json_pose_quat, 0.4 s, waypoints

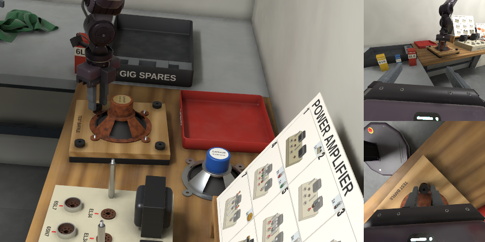R 431 -114 61, 0 0 -100, 100 10 0, 30. L 408 350 162, 38 -91 -15, -93 -37 -8, 110. Base. Camera -425 -1094 840, 66 53 -53, 67 -73 10
{"right": {"position": [0.431, -0.114, 0.061], "rotation": [0.001, -0.671, -0.741, -0.001], "gripper": 0.030}, "left": {"position": [0.408, 0.350, 0.162], "rotation": [0.338, 0.612, -0.449, 0.556], "gripper": 0.110}, "base": [0.000, 0.000, 0.000]}

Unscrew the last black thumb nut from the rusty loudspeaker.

{"right": {"position": [0.430, -0.114, 0.062], "rotation": [-0.001, -0.841, -0.542, -0.001]}}
